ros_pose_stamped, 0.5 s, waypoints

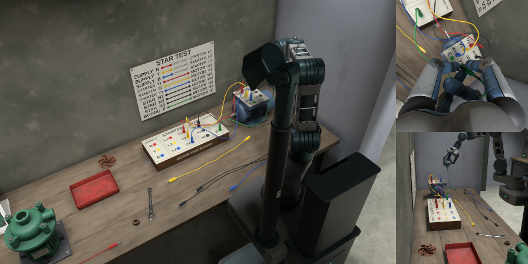R 573 -276 1061, 48 5 -88, 27 -96 10, 0, tips 0 -19 157, 24 0 161, 0 -24 98, 1 0 148. Base. Camera -532 624 2006, 67 -32 -67, -49 -87 -7
pose: {position: {x: 0.5734, y: -0.2758, z: 1.0611}, orientation: {x: 0.958, y: 0.147, z: 0.247, w: 0.013}}
gripper: {position: 0.0000}
thumb: {thumb_x: 0.0000, thumb_y: -0.0186, thumb_z: 0.1571}
index: {index_x: 0.0236, index_y: 0.0000, index_z: 0.1606}
middle: {middle_x: 0.0000, middle_y: -0.0237, middle_z: 0.0981}
ring: {ring_x: 0.0011, ring_y: 0.0000, ring_z: 0.1480}
base: {forward: 0.0000, left: 0.0000, turn_left: 0.000}

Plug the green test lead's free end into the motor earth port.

pose: {position: {x: 0.5689, y: -0.2886, z: 1.0114}, orientation: {x: 0.904, y: 0.317, z: 0.278, w: 0.066}}
thumb: {thumb_x: 0.0000, thumb_y: -0.0185, thumb_z: 0.1572}
index: {index_x: 0.0065, index_y: 0.0000, index_z: 0.1530}
middle: {middle_x: 0.0000, middle_y: -0.0239, middle_z: 0.0979}
ring: {ring_x: 0.0102, ring_y: 0.0000, ring_z: 0.1417}
